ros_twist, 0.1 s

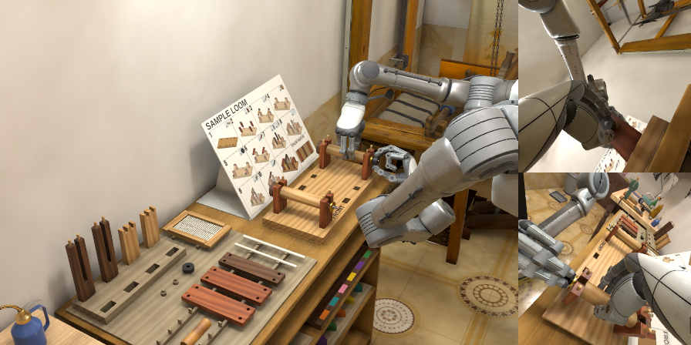R 663 -21 849, 3 -8 -100, -39 92 -9, 26, tips 15 26 134, 26 68 135, 7 68 135, -11 47 60. L 589 -57 840, 92 40 -1, -19 41 -89, 22, tips 15 -31 134, 26 -71 135, 7 -69 136, -11 -43 71. Base. Camera -424 1069 1678, 71 -49 -51, -58 -81 -2

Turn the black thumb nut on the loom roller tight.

right_twist: {linear: {x: 0.000, y: 0.004, z: 0.000}, angular: {x: 0.00, y: 0.00, z: 0.00}}
right_gripper: {position: 0.011}
right_thumb: {thumb_x: 0.000, thumb_y: 0.000, thumb_z: 0.000}
right_index: {index_x: 0.000, index_y: 0.000, index_z: 0.000}
right_middle: {middle_x: 0.000, middle_y: 0.000, middle_z: 0.000}
right_ring: {ring_x: 0.000, ring_y: 0.000, ring_z: 0.000}
left_twist: {linear: {x: -0.006, y: 0.008, z: 0.005}, angular: {x: 1.76, y: 0.75, z: -0.02}}
left_gripper: {position: 0.006}
left_thumb: {thumb_x: 0.003, thumb_y: -0.006, thumb_z: -0.012}
left_index: {index_x: -0.001, index_y: 0.016, index_z: -0.002}
left_middle: {middle_x: 0.005, middle_y: 0.008, middle_z: -0.009}
left_ring: {ring_x: 0.000, ring_y: 0.000, ring_z: 0.000}
cmd_vel: {linear: {x: 0.000, y: 0.000}, angular: {z: 0.00}}
